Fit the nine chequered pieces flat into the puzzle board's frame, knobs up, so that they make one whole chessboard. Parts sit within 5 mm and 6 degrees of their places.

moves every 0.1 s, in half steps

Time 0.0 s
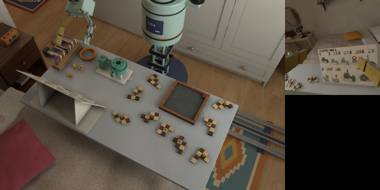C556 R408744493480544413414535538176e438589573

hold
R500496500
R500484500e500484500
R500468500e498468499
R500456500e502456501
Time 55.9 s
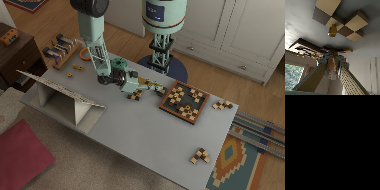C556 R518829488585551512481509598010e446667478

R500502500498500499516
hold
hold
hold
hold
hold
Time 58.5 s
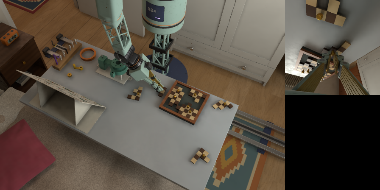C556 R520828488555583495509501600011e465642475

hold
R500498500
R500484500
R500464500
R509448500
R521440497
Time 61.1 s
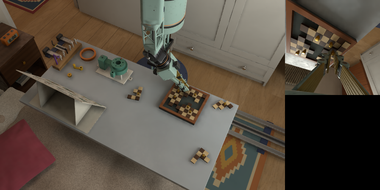C556 R557823484555583493512501599011e506639465

R500512500
R503512499
hold
hold
R500502500500500500516
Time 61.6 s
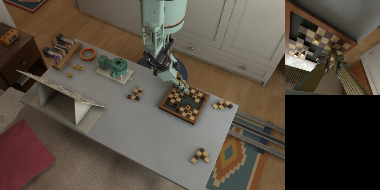C556 R557825484555583493512500599011e507640464

hold
hold
hold
hold
hold
R500496500
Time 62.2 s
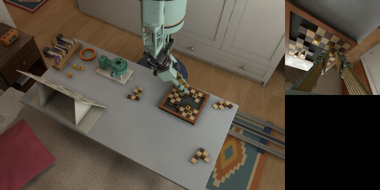C556 R557826484555583493512500599027e507640464

R499482502
R496466500
R477458498
R453460496501502498500
R429472496501504498500
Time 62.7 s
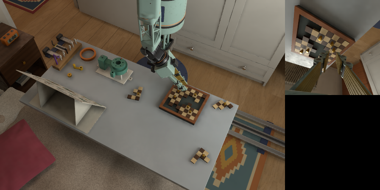C556 R554818484555583493512501599027e501631468

R411486497501504498500
R397496494501504498500
R387498492501506498500
R385500491501506498500
R384502493501506498500
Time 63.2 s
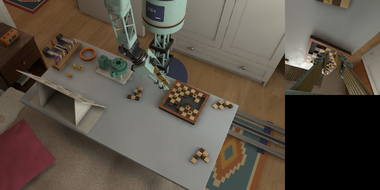C556 R527815482556582490517501599027e471629478

R386502494500506500500
R389502493500506500500
R400504493
R413510493502504501500
R433516493
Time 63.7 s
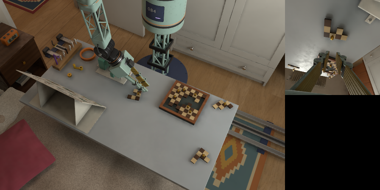C556 R496816481558580487522500598027e446630490

R452520495499504502500
R475520497
R492516498
R499510497
hold
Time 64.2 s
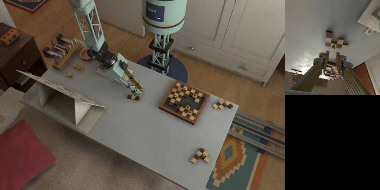C556 R489820480558580486523500597027e440635492

R500500500
hold
R500502500
R500508500
R500518500
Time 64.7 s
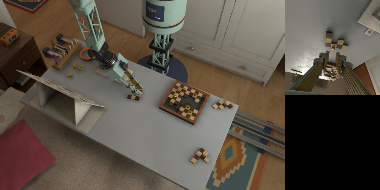C556 R489821480557581486524500597027e440635492

R500526500
R500528500
R500524500
R500520500
hold
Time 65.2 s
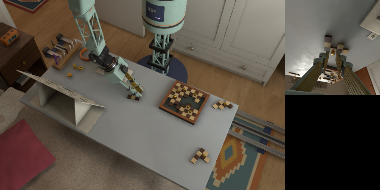C556 R489828480558581486523500597027e439642490

hold
hold
hold
R500500500500500500473
hold
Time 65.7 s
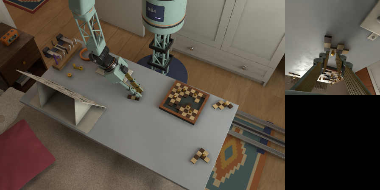C556 R489828480557581486524500597027e439642490

hold
hold
hold
hold
R500498500
R500480500
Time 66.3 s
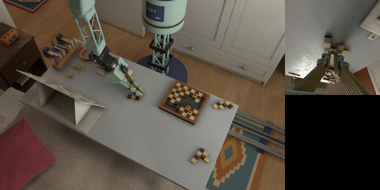C556 R489828480557581486524500597011e439642490

R501458498
R506442496502508501500
R516442494502516501500
R522454490501522498500
R526468488499528497500
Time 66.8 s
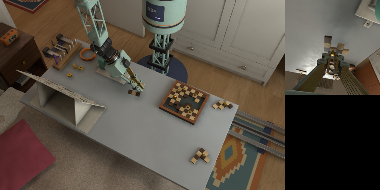C556 R492815479554582480534500594011e444628492

R527482484499532497500
R529488485499534497500
R532490484498538499500
R534494483498542499500
R538498480498546499500
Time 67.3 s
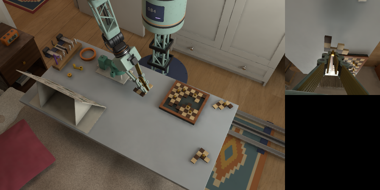C556 R500811474545581463564499577011e452626488

R540500479498548499500
R541502477497550501500
R543502478497552501500
R542502480499552502500
R540500481498546504500
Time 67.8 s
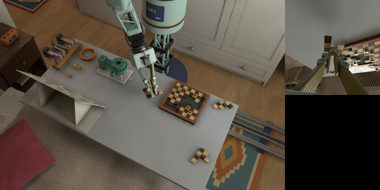C556 R511811468525581447591499540011e476632474

R537500482498544504500
R536502479498544504500
R537502482499544502500
R540500481498544504500
R538500480500544504500
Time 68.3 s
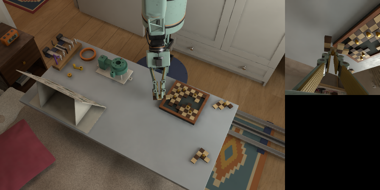C556 R520811464503581441600498502011e513635465

R539504478500544504500
R540506479500546504500
R540508481500546504500
R540512481500544504500
R536524484500538504500
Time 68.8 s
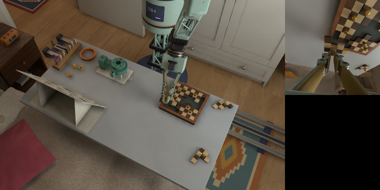C556 R528813459482581444594499467011e553633467

R530538487501530503500
R519540491502520501500
R509530495
R503518499
hold
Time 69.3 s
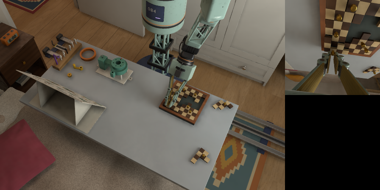C556 R533821457470581449586501450011e567640468

hold
hold
R501502498
R501504498
R500506500
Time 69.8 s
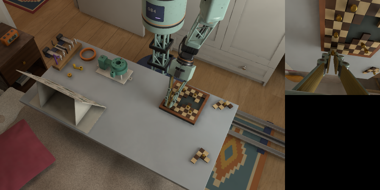C556 R533822457471581449586500450011e566640468

R500510500
R500512500
R502512501
R500508500
R500506500
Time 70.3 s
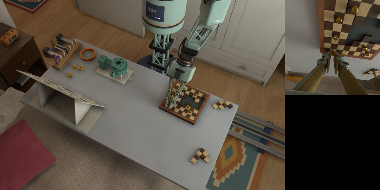C556 R533825457470581449587500450011e567643467

R500504500
hold
hold
R500502500500500500516
hold
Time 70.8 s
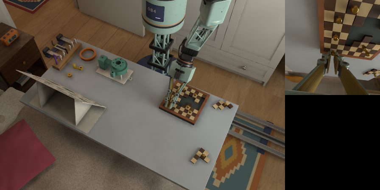C556 R533825457470581449587500450011e567644467

hold
hold
hold
hold
R500488500
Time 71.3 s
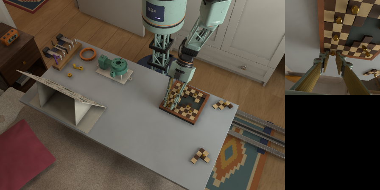C556 R533825457470581449587500450027e567644466

R503468499
R519456502500494500500
R547458504500488500500
R575470504500482500500
R598484503499478502500
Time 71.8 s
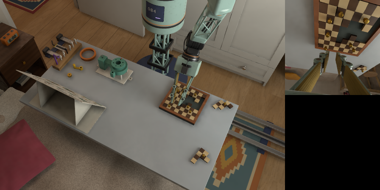C556 R545816457476581446591500459027e573634472

R614494506499474502500
R625498507500470500500
R627500506501468498500
R627500506499468497500
R629500506499468497500
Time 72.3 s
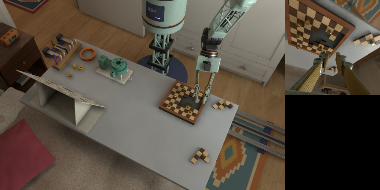C556 R579815459490580441599501485027e599633483

R629500506499468497500
R623502506502468496500
R612506505502470496500
R595510504500474496500
R573516503500480496500
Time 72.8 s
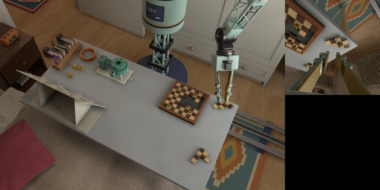C556 R609817461505580440600501510027e616633494

R548522500502486496500
R522522499
R507516499
hold
hold
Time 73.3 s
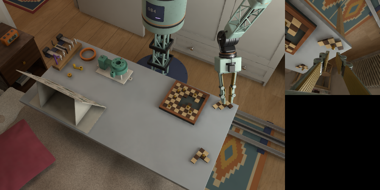C556 R614821461508580441599500514027e619636494

hold
R500510500
R500520500
R500526500
R497528501
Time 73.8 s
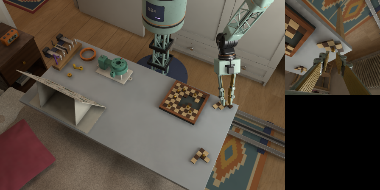C556 R614824461508580441599500514027e620640493

R499524502
R500518500
R500510500
hold
hold
hold
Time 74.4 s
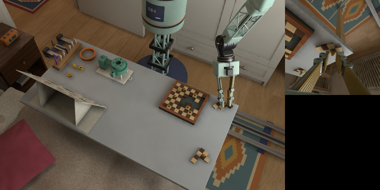C556 R613828461509580441599500514027e620645492

R500500500500500500473
hold
hold
hold
hold
hold
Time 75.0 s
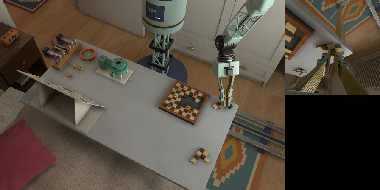C556 R613828461509580441599500514011e620645492

R500490500
R500472500
R497456501500498500500
R488446503
R472444503500494500500
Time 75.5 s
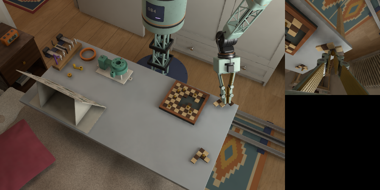C556 R613821461509580441599500515011e618636493

R451452506500488500500
R429468507500484500500
R414482511501480498500
R406492512501478498500
R406500512499478497500
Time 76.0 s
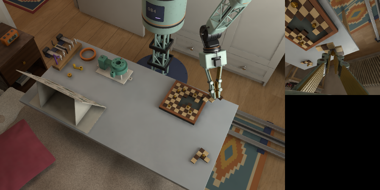C556 R593811464517581443596501529011e594630482

R411504512499478497500
R414504511501478498500
R416504510501480498500
R420508512501480498500
R427518510501482498500
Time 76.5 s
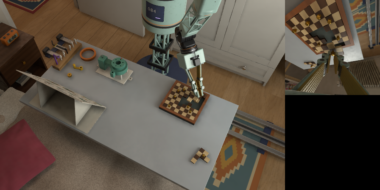C556 R571812467527580447588501547011e557635467

R435526508502484496500
R455536506501490498500
R474540504501494498500
R491532500
R496520500
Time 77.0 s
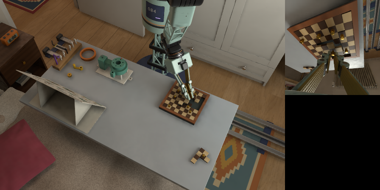C556 R561821468533580450584499554011e535646461

R499508502
hold
R500500500
hold
hold
R500502500
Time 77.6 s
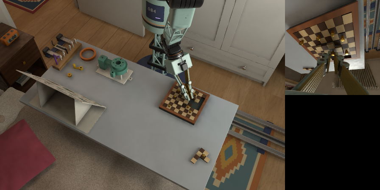C556 R561822468533580450584500554011e535647461

R500504500
R500506500
R500508500
R500512500
R500512500
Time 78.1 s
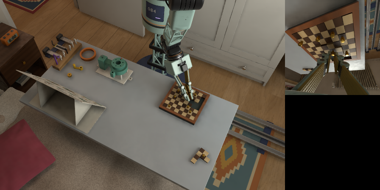C556 R561823468533580450584500554011e535649460

R499510502
hold
R500502500
hold
hold
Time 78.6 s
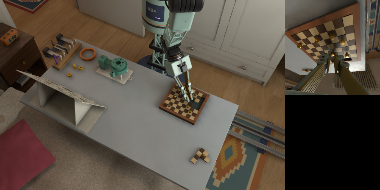C556 R561825468533580450584500554011e536651460

R500500500500500500516
hold
hold
hold
hold
hold
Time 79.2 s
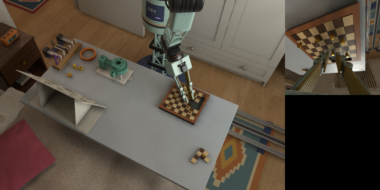C556 R561825468533580450584500554027e536651460

R500496500
R501478498500498500500
R502462492500496500500
R504458467500488500500
R509464438501478498500
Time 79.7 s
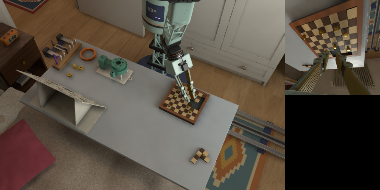C556 R561818463535580451581500559027e534642462

R514478412501466498500
R514486398501460498500
R512494393501458498500
R510496397501460498500
R509498403499462497500
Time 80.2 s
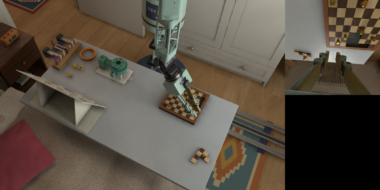C556 R565815437551580467555499583027e523630466

R509498409499466497500
R509500414498468499500
R511498415498470499500
R511500415496470498500
R510500416496470498500
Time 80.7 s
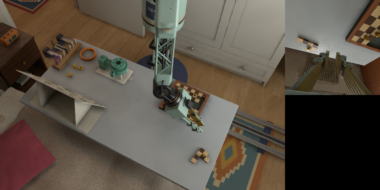C556 R568815414559579484527499596027e520635464

R511500415496470498500
R512500411496470498500
R513502409497470497500
R514506412497470497500
R512510422496474498500
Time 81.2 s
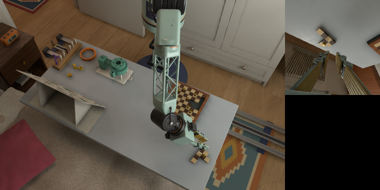C556 R571816391562578504496498600027e521653459

R511518437495480497500
R508522458495486497500
R506522478
R506516492
hold
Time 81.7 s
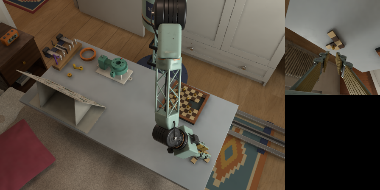C556 R572820383561578509486499599027e523669456

R502504501496502498500
R500500500
hold
R500504500
R500512500
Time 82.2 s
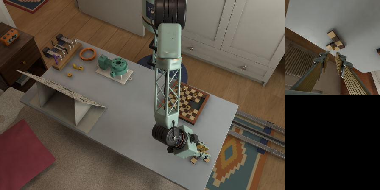C556 R572821383562578508487500599027e522668456

R500520500
R500528500
R501526498
R500522500
R500516500
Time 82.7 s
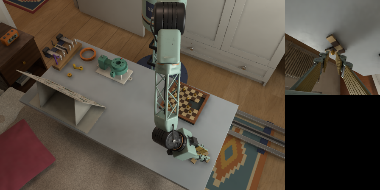C556 R572828383562578508487500599027e522674456

hold
hold
hold
R500500500500500500500
R500500500500500500473
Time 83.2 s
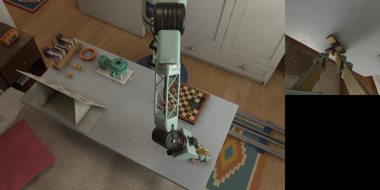C556 R572828383562578508487500599027e522675456

hold
hold
hold
hold
hold
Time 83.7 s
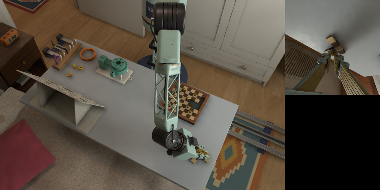C556 R572828383562578508487500599011e522675456

R500492500
R500472500
R500452504500504500500
R500440513502510501500
R499442522502520501500
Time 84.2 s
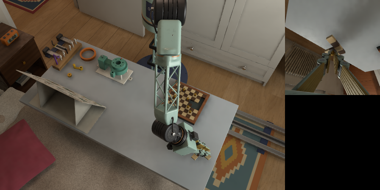C556 R573818384563578503494501600011e522664457

R499454530503530499500
R500470539501538498500
R499482541502540501500
R500490539502540501500
R500496538504538502500
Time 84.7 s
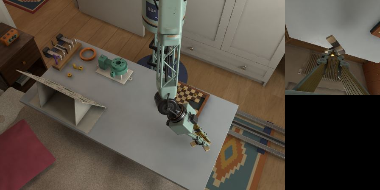C556 R572812395560577479531501595011e522641462

R501498536504534500500
R501498536504532502500
R502500534502532501500
R500500533502534501500
R499502535502536501500
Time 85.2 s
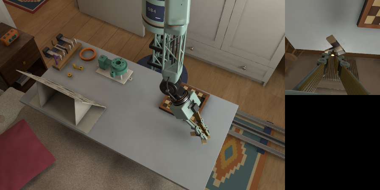C556 R572811403552577464557500582011e528632465

R501502536502536501500
R501500536501536503500
R499498535501538503500
R502500538499542502500
R503502541499546502500
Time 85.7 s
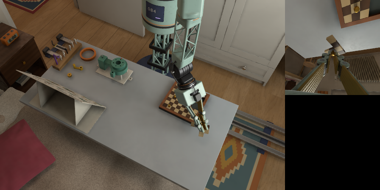C556 R572811413537578449582499557011e540628467

R502502543501550503500
R501500545500552504500
R502500549500556504500
R503500552500560504500
R503500552499562506500
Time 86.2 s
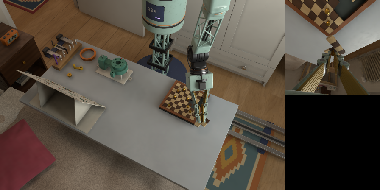C556 R572812426510578439599497513011e565627472

R503500552499562506500
R504500553499562506500
R504500553499562506500
R503500550501560507500
R504500548502558505500
